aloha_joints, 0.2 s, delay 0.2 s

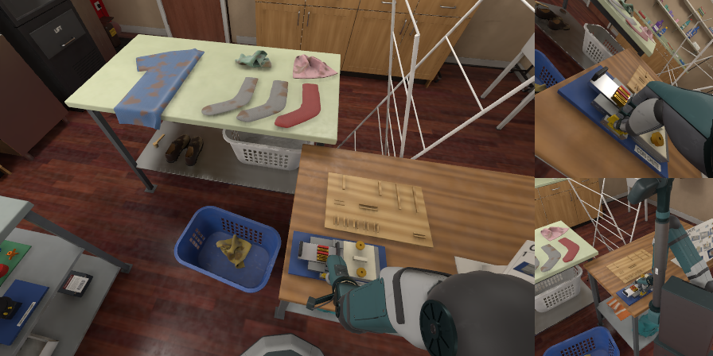R joints -75 38 139 -37 0, 151 403 56, 1 4 -100, 25 97 4, 0, tips 15 39 124, 20 53 126, 4 53 126. Torso joints 684. Base. Head 85 55. Camera -54 245 826, 5 57 -82, 100 -9 0
[-1.313, 0.663, 2.434, -0.640, -0.001, 0.00, 0.015, 0.039, 0.124, 0.020, 0.053, 0.126, 0.004, 0.053, 0.126, 0.684, 0.000, 0.000, 0.000, 1.482, 0.958]

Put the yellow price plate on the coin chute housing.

[-1.313, 0.663, 2.434, -0.640, -0.002, 0.04, 0.015, 0.036, 0.124, 0.020, 0.057, 0.126, 0.004, 0.056, 0.126, 0.684, 0.000, 0.000, 0.000, 1.481, 0.959]
